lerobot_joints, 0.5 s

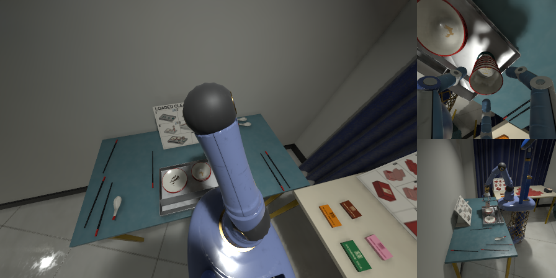R joints -40 26 -54 134 36 35 37, 376 -43 937, -1 -1 -100, 21 -98 1, 78, tips 0 -47 147, 40 23 147, -41 23 146. Torso joints 583. Base. Camera 14 134 1601, 61 -14 -78, -23 -97 0
{"j1.pos": -40.2, "j2.pos": 26.1, "j3.pos": -53.5, "j4.pos": 134.5, "j5.pos": 36.4, "j6.pos": 35.2, "j7.pos": 36.6, "grip.pos": 55, "thumb_x.pos": 0.0, "thumb_y.pos": -47.1, "thumb_z.pos": 146.9, "index_x.pos": 40.3, "index_y.pos": 23.0, "index_z.pos": 146.7, "middle_x.pos": -40.8, "middle_y.pos": 23.1, "middle_z.pos": 146.2, "t1.pos": 582.7, "forward.pos": 0.0, "left.pos": 0.0, "turn_left.pos": 0.0}

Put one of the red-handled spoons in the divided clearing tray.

{"j1.pos": -46.6, "j2.pos": 23.4, "j3.pos": -60.9, "j4.pos": 133.0, "j5.pos": 31.3, "j6.pos": 40.1, "j7.pos": 41.2, "grip.pos": 54, "thumb_x.pos": 0.0, "thumb_y.pos": -47.0, "thumb_z.pos": 147.0, "index_x.pos": 40.1, "index_y.pos": 23.0, "index_z.pos": 146.8, "middle_x.pos": -40.4, "middle_y.pos": 22.8, "middle_z.pos": 146.2, "t1.pos": 582.3, "forward.pos": 0.0, "left.pos": -0.2, "turn_left.pos": 0.0}
